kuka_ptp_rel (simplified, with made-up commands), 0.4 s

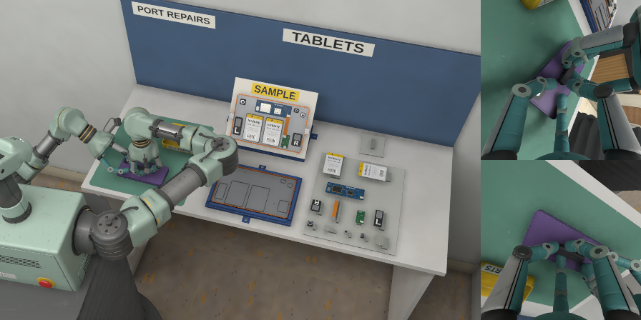R joints 90 41 -93 119 120 -104 28, 431 -163 27, 2 2 -100, 12 99 2, 13, tips 0 -12 145, 13 8 145, -14 8 146. L joints 42 8 -36 100 -139 108 -75, 437 -100 31, -16 -78 -60, -12 -59 80, 20, tips 0 19 146, 16 -7 146, -16 -7 146. Torso joints 257. Base. Camera -597 -644 1499, 60 10 -79, 17 -99 0

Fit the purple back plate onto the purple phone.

R: PTP_REL {A1 -0.75, A2 -0.18, A3 0.00, A4 -0.93, A5 -0.62, A6 0.27, A7 -0.84}
R: GRIP(0.0)
R: SET_thumb({thumb_x 0.0, thumb_y 1.0, thumb_z -0.7})
R: SET_index({index_x 2.8, index_y -2.3, index_z -0.5})
R: SET_middle({middle_x -1.9, middle_y -1.8, middle_z 0.7})
L: PTP_REL {A1 -0.13, A2 0.02, A3 -0.18, A4 -1.15, A5 0.34, A6 -0.61, A7 -0.75}
L: GRIP(24.0)
L: SET_index({index_x 1.1, index_y -0.3, index_z 0.0})
L: SET_middle({middle_x -1.4, middle_y -0.6, middle_z 0.7})
